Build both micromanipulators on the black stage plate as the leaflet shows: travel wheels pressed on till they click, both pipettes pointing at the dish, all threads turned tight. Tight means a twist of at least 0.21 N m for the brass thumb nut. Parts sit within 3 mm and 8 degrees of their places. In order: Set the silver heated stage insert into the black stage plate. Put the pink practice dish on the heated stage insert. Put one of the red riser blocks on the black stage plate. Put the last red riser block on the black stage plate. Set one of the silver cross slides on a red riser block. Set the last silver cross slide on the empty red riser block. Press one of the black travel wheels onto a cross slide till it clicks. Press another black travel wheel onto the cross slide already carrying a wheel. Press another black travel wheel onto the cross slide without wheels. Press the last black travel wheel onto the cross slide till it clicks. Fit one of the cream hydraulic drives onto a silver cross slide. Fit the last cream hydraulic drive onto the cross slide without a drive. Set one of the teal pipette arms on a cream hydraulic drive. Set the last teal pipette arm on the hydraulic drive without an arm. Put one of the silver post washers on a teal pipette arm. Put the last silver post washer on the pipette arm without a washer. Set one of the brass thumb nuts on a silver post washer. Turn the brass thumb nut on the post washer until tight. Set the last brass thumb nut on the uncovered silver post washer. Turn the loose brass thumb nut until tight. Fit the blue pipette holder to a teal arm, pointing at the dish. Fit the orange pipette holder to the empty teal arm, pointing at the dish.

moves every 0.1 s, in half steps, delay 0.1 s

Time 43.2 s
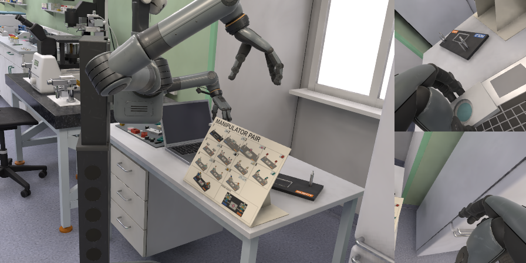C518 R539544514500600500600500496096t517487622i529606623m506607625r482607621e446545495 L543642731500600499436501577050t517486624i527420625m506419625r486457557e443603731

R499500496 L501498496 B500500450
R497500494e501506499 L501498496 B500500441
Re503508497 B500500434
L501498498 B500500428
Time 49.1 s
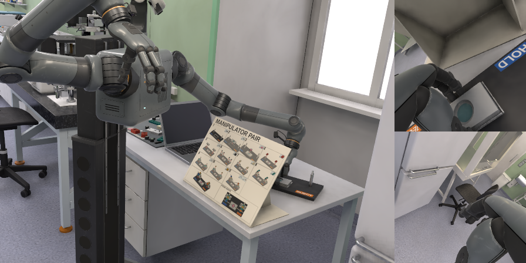C518 R470544476500600500582500442096t517487622i529606623m506607625r482607621e380545510 L599669633501600500552499586057t517490624i527416625m506416625r486457557e533605680

Lt500504500r500501505
Lt500502500r500501505
Lr500501505
L500492500r500501504
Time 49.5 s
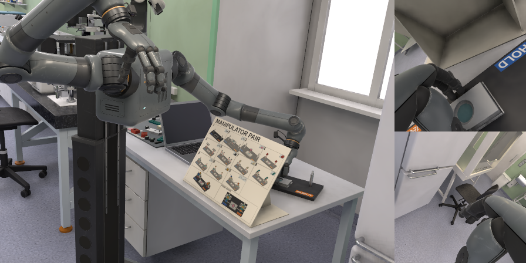C518 R470544476500600500582500442096t517487622i529606623m506607625r482607621e380545510 L599669633501600500552499586064t517493624i527413625m506413625r487459564e533605680

L500480500r500501504
L500470500
L500468500
L500476502
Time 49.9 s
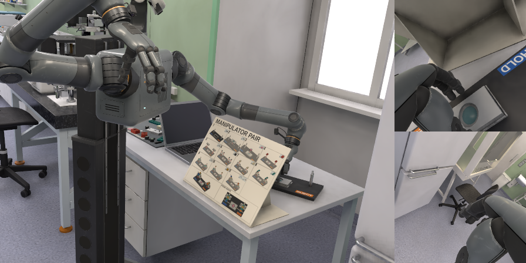C518 R470544476500600500582500442096t517487622i529606623m506607625r482607621e380545510 L599663633501600500552499586064t517493624i527413625m506413625r487460567e532604682

L500488502
hold
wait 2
Lt500502500i500497500m500505499
Lt500508500i501491501m500521490
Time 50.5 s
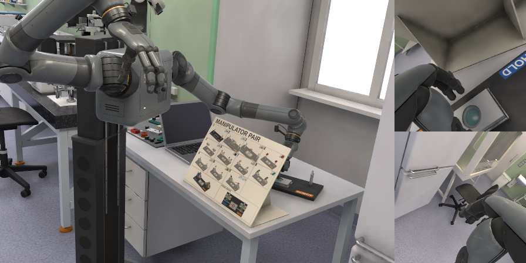C518 R470544476500600500582500442096t517487622i529606623m506607625r482607621e380545510 L599662634501600500552499586064t517493624i527413625m506413625r487459567e532604682

Lt500514499i501486500m500535473
Lt500516498i501486498m500534462
Lt500512498i501491498m500520464
hold
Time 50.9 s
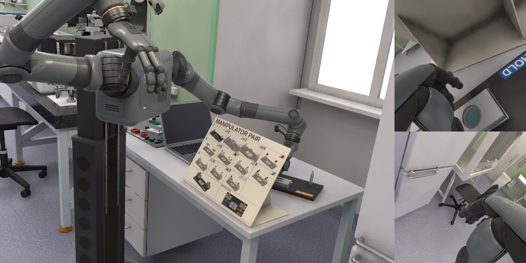C518 R470544476500600500582500442096t517487622i529606623m506607625r482607621e380545510 L599662634501600500552499586069t517511622i529396624m506455585r487459567e532604682

Lm500501491
Lm500500497
hold
hold
hold
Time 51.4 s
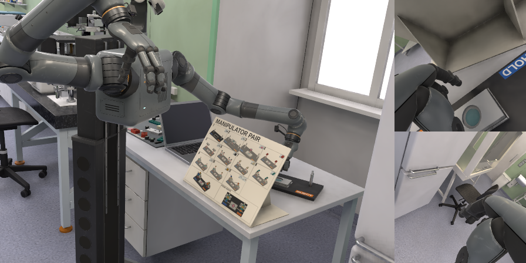C518 R470544476500600500582500442096t517487622i529606623m506607625r482607621e380545510 L599662634501600500552499586071t517513622i529394623m506456575r487459567e532604682

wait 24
L497472504t500489502i499509502
L492442509500496500500t500484502i498515502
L477416526500490500500t500484497i498515499
L461406543500484500500t500488492i499511494
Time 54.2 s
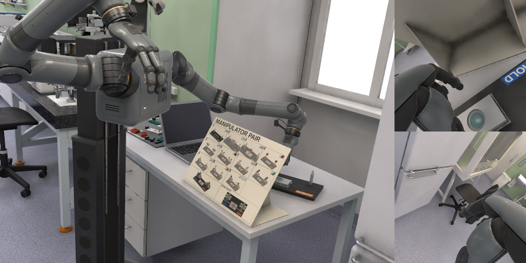C518 R471544475500600500582500442096t517487622i529606623m506607625r482607621e380545510 L597651636501600500549499587049t517498623i528409625m506456575r487459567e530602689

L447406561500478500500t500488486i499510488
L437414573500474502500t500491491i499508491
L431424584500472502500t500493500i499508499m500500498r500500499
L428432588499470504500t500500498i500500498m500500499r500501500
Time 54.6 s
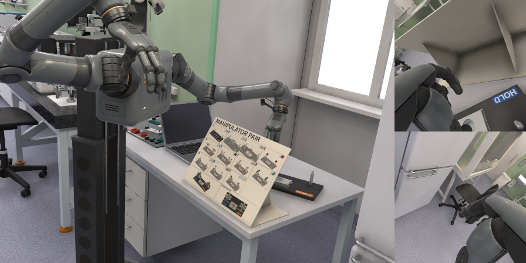C518 R470544476500600500582500442096t517487622i529606623m506607625r482607621e380545510 L584632651502600501532499595030t517485612i527421615m506456575r487459567e514598708

L425440591499468504500t500499500i500501499
L425448593500468502500t501489497i499511496m500500498r500500498
L424452597500466502500t500501497i500499497m500500501r500499500
L424456597500462502500t500501499i500499499m500500501e388512519
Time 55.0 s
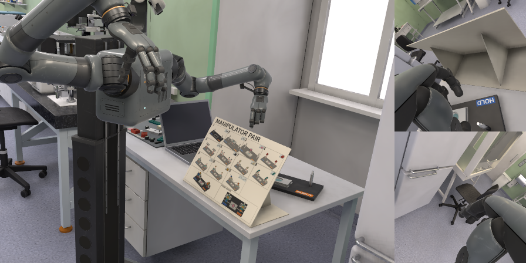C518 R470544476500600500582500442096t517487622i529606623m506607625r482607621e380545510 L568620671502600500507499600021t517479610i526428612m506456573r487460565e491596719

L422460599499460504500t500504497i501497497r500500501
L419466601499460504500t500502498i500499497
L419470603500460502500e384482502
L417472602502458502500e385476496
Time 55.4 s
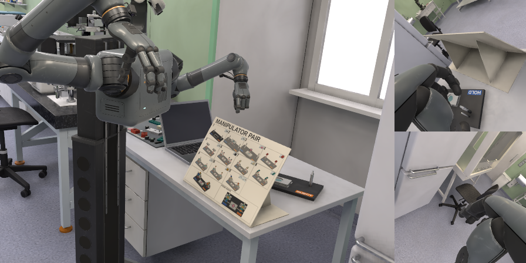C518 R471544476500600500582500442096t517487622i529606623m506607625r482607621e380545510 L548611696502600500474500596028t517484608i527423609m506456575r487460566e466597720

L415474602502456502500t500501500i500499500e396490480
L416480600500456502500e408502470
L414484599500456502500
L412488599500456502500
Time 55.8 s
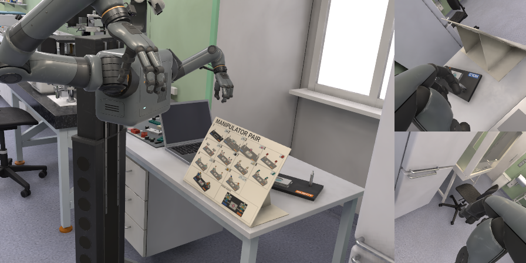C518 R470544476500600500582500442096t517487622i529606623m506607625r482607621e380545510 L529607717501600501444500583029t517485608i527423609m506456575r487460566e445596714

L410492597500456502500
L408496596500454502500
L404500594500454502500e455508457
L403506591500456502500
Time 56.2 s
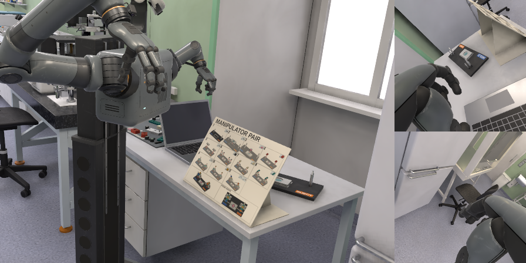C518 R470544476500600500582500442096t517487622i529606623m506607625r482607621e380545510 L512606735501600500422500562029t517485608i527423609m506456575r487460566e432597705

L404512587500456500500
L402516585502456500500
L399520582502458502500
L397526578500458502500
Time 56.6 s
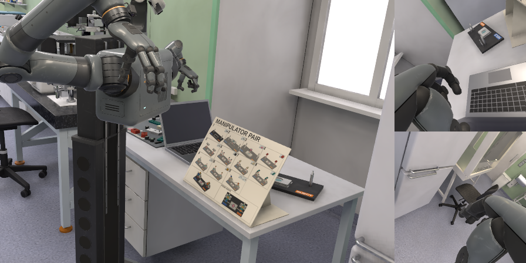C518 R470544476500600500582500442096t517487622i529606623m506607625r482607621e380545511 L487610755500600500405500530029t517485608i527423609m506456575r487460566e425597697

L396534574500458500500
L395538569502460500500
L394544565502462502500e493510482
L395552559502462502500e503518486
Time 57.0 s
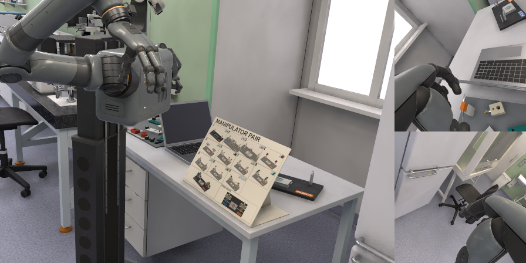C518 R470544476500600500582500442096t517487622i529606623m506607625r482607621e380545510 L464619770500600500400500501029t517485608i527423609m506456575r487460566e422597693

L396560553502462500500e514528490
L397564549502464500500e513522494
L400572544500468500500e513516498
L403578538502470502500e517516505
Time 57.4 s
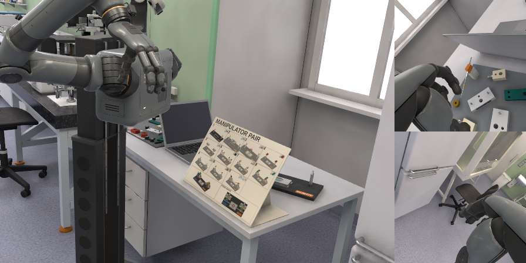C518 R470544476500600500582500442096t517487622i529606623m506607625r482607621e380545510 L444631779501600499403501478029t517485608i527423609m506456575r487460566e424601692

L406586531502470502500e515514505
L412592526502472502500e518512512
L421598519502476502500e523512517
L438600513502480502500e521506520
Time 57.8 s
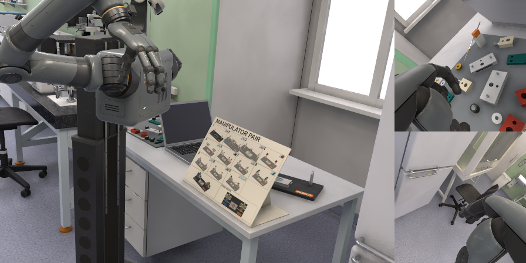C518 R470544476500600500582500442096t517487622i529606623m506607625r482607621e380545510 L423653784501600499410500456029t517485608i527423609m506456575r487460566e428603695

L460588508502486502500
L481568504
L494538501502498502500
L500512500
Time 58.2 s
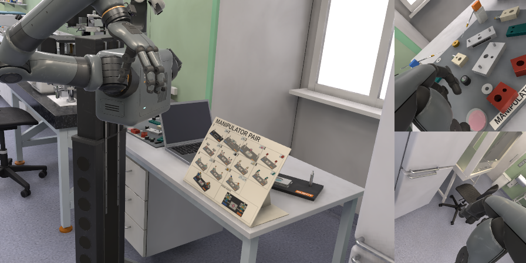C518 R470544476500600500582500442096t517487622i529606623m506607625r482607621e380545510 L418665785500600500412500452029t517485608i527423609m506456575r487460566e431603698

L502502500
L502500500500500500500
hold
L500502500
L496514499
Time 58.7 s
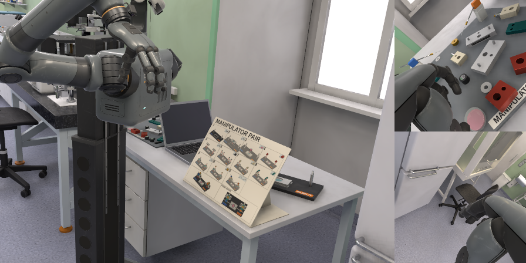C518 R470544476500600500582500442096t517487622i529606623m506607625r482607621e380545510 L419665785500600500412500452029t517485608i527423609m506456575r487460566e431603698

L494528499
L496534499500500502500
L498534500t500497500i500503500
L498528500t500492500i499508500
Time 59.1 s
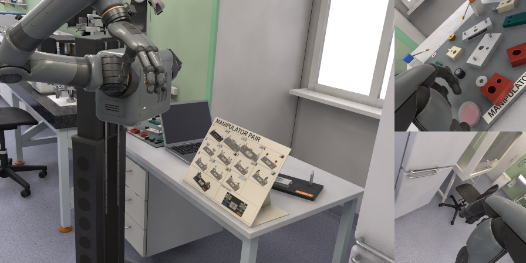C518 R470544476500600500582500442096t517487622i529606623m506607625r482607621e380545510 L418672785500600499412499452028t517484608i527423609m506456575r487460566e433602701

L500518502t500495500i500502500
L500508500t501490498i500509497m500500498r500500498
Lt500501500i500504500m500500501r500500501
L500500500t500504500i500500501m500500501r500500501
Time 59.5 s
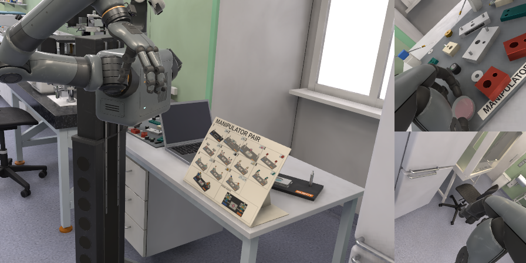C518 R470544476500600500582500442096t517487622i529606623m506607625r482607621e380545510 L418675785499600500412499452019t517478607i526430608m506456574r487460566e433601702

Lt500499500i500502500m500500499r500500499
Li500503499
Lt500496499m500500498r500500498
L500498500i499504499m500500498
L502480500r500500499
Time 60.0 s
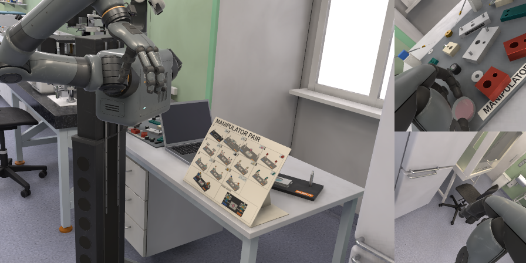C518 R470544476500600500582500442096t517487622i529606623m506607625r482607621e380545510 L417674785499600500412499452019t517478607i526430608m506456572r487460565e433601702

L506454499t501496499i500504499
L518422493i500505499m500500499r500500499
L535398488t501495499i500506498r500500499
L556390484t501494499i500507498m500500499r500499498e488526455
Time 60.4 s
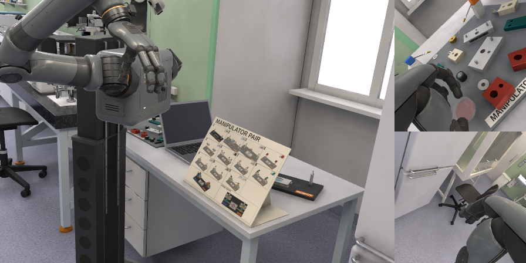C518 R470544476500600500582500442096t517487622i529606623m506607625r482607621e380545510 L420662784499600500412499452018t517478608i526430609m506456571r487460564e429605693

L573392482500502498500i499508497m500500498e496522467
L586402478498508498500t501492498e502516478
L592408475498514498500t501491497i499509496m500500498r500500499
L599418470498520500500i499510496r500500498
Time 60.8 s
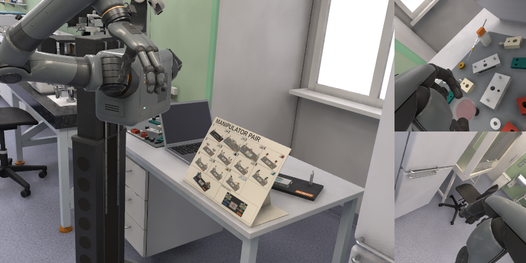C518 R470544476500600500582500442096t517487622i529606623m506607625r482607621e380545510 L436639780499600501411499455018t517478608i526431609m506456569r487459562e429609687

L606424466498522500500t501490497m500500498
L611432462498524498500t501489497i499511496r500500498
L614440459498526498500t502489496m500500498r500499498
L616448457498528498500t502488496i499512495e525510519
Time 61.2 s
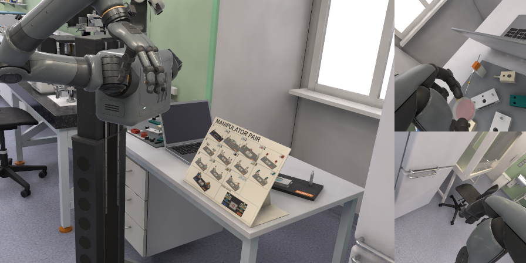C518 R470544475500600500582500442096t517487622i529606623m506607625r482607621e380545510 L459623772499600501405499470018t516478608i526431609m506456567r487459560e431611688

L619452454498528500500t502487496m500499498r500499498e530510524
L620458450498530500500m500499498e522500525
L618464447498532500500t503488496e490474522
L617472441498532498500m500500499r500500499e485468526
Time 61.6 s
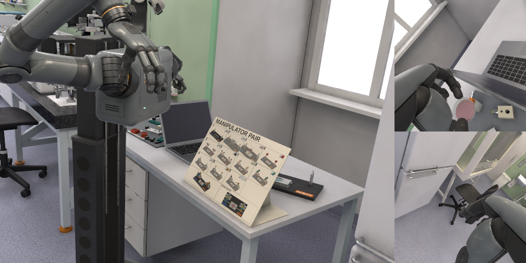C518 R471544476500600500582500442096t517487622i529606623m506607625r482607621e380545511 L488613761498600501400498494018t516478608i526431609m506455565r486457557e434609693

L616478437498532498500m500500499
L616484435498534498500t502489496i499511495
L617488433498536498500
L613494430500536498500e539494538
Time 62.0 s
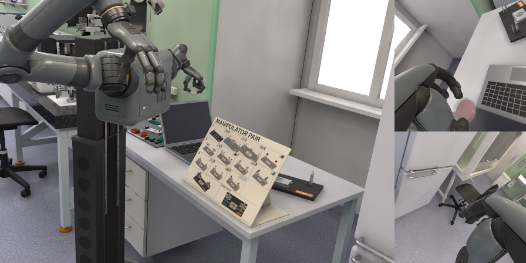C518 R470544475500600500582500442096t517487622i529606623m506607625r482607621e380545510 L510609748499600501401499516019t517478608i526431609m506455564r486458557e439608700

L610498426500536500500e529480542
L605502420498534500500e537482542
L603506418498534498500
L604512416500536498500
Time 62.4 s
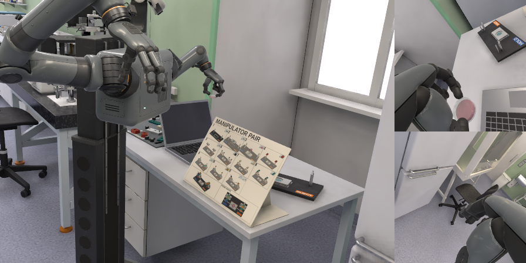C518 R470544476500600500582500442096t517487622i529606623m506607625r482607621e380545510 L536609729499600501411499545019t517478608i526431609m506455564r486458557e448605709

L602516414500536498500
L597520411498534498500
L591522408498534498500
L588526405500534500500
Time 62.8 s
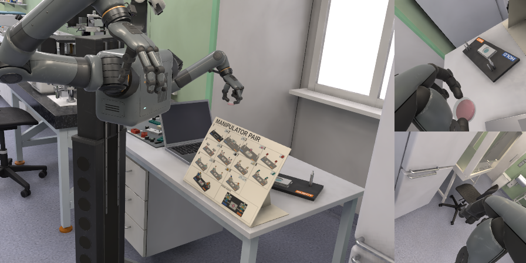C518 R471544476500600500582500442096t517487622i529606623m506607625r482607621e380545510 L555613713499600501423499564019t517478608i526431609m506455564r486458557e464604715

L586528403500532500500
L581534399498532498500
L577538399498530498500
L573540398498528498500
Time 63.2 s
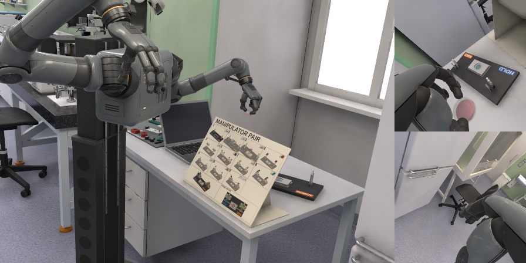C518 R471544476500600500582500442096t517487622i529606623m506607625r482607621e380545510 L573619691499600501442499581019t517478608i526431609m506455564r486458557e483603716

L567544395498528498500
L562550392498526498500
L559556393500524498500
L553562394500522498500
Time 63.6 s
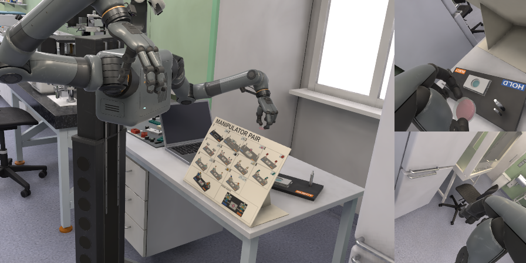C518 R470544476500600500582500442096t517487622i529606623m506607625r482607621e380545510 L587629668499600501459499591019t517478608i526431609m506455564r486458557e501604711

L547568395498520498500
L540578400498518498500
L534588409498514498500
L525600423498508498500
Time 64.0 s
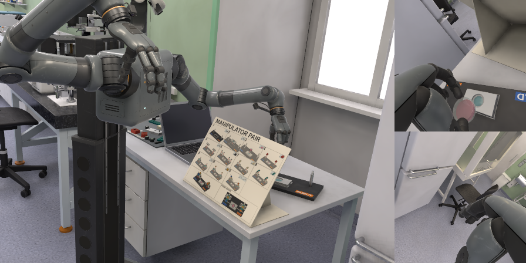C518 R470544476500600500582500442096t517487622i529606623m506607625r482607621e380545510 L598647643499600501475499597019t517478608i526431609m506455564r486458557e514608700

L518606438
L510594461
L503576482
L501544496
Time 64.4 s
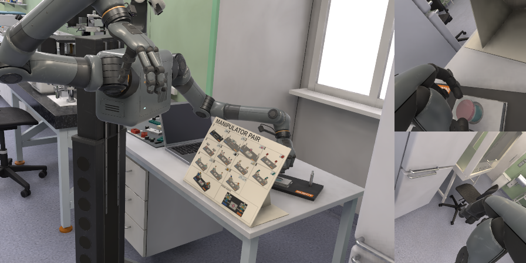C518 R471544475500600500582500442096t517487622i529606623m506607625r482607621e380545510 L601667634499600501476499597019t517478608i526431609m506455564r486458557e516613691

L498516500
hold
hold
L500496498500500498500
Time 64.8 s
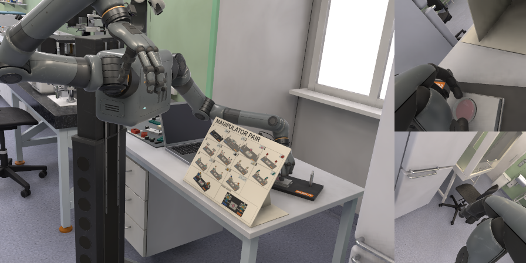C518 R470544476500600500582500442096t517487622i529606623m506607625r482607621e380545510 L600669634500600501476499597019t517478608i526431609m506455564r486458557e516614691

L500492498499500496500
L500494498
hold
L500498500
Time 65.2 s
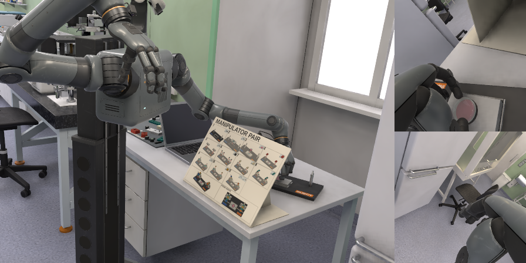C518 R470544476500600500582500442096t517487622i529606623m506607625r482607621e380545510 L600668634502600500476500597019t517478608i526431609m506455564r486458557e515614691

hold
hold
L500500500502500502500
L502502500
hold
